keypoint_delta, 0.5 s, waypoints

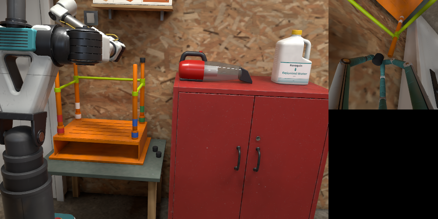R -511 124 1673, -6 76 65, -100 -2 -8, 17, tips 0 -38 201, 3 0 196, -4 0 197. Base. Camera 1154, 1 28 96, 100 -3 0

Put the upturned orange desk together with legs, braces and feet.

R468514512508500500499501500t500522496i488483491m511486493 B500500500
